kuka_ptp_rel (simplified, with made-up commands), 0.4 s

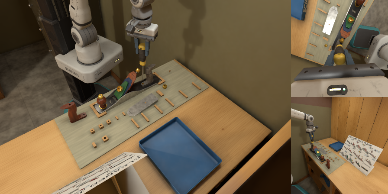R joints 7 6 101 0 73 -111, 501 -56 1035, 0 0 -100, -97 -23 0, 31. Torso joints 367. Camera 893 -594 1510, -38 54 -75, 81 58 1

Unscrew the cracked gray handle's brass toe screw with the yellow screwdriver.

PTP_REL {A1 0.11, A2 -0.48, A3 0.77, A4 0.10, A5 -0.37, A6 51.20}
GRIP(21.5)
